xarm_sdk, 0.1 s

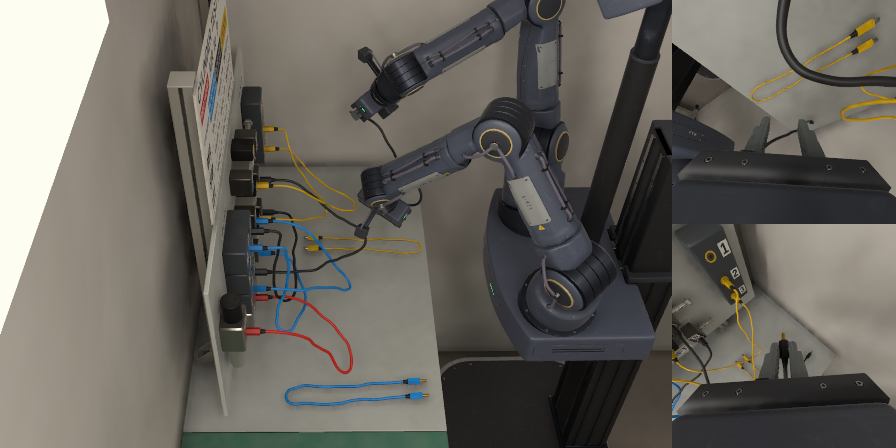R 467 -240 330, 37 -49 -79, -69 -71 12, 13. L 404 -100 141, -15 -49 -86, 79 -59 19, 39. Base. Camera 554 1254 1466, -2 -71 -71, -100 2 0
right.set_servo_cartesian([466.7, -239.5, 330.0, 171.6, -37.2, -38.8])
right.set_gripper_position(101)
left.set_servo_cartesian([404.0, -99.7, 141.2, 167.3, 28.5, 47.2])
left.set_gripper_position(304)
base.move(0.0, 0.0, 0.0)

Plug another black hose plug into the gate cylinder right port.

right.set_servo_cartesian([491.7, -216.9, 376.0, 171.0, -38.5, -31.0])
right.set_gripper_position(0)
left.set_servo_cartesian([408.1, -111.8, 130.3, 169.2, 31.3, 50.2])
base.move(0.1, 0.0, 0.0)
